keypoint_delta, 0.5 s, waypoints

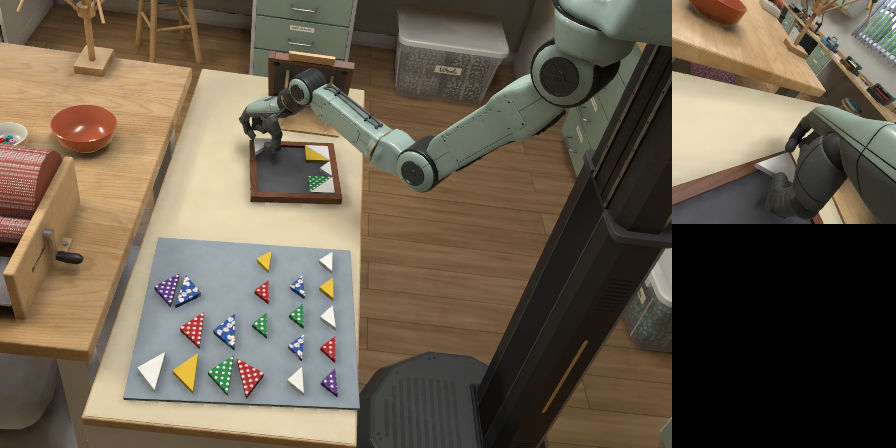R -54 1121 1470, 0 100 -1, -73 0 69, 22, tips 22 28 129, 23 84 131, 8 53 80, -13 50 71. Base. Camera 1169, 9 68 73, 99 -13 0

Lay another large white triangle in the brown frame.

R506509514488500512512500493t500502499i501496499m500500500r500500500 B500500500
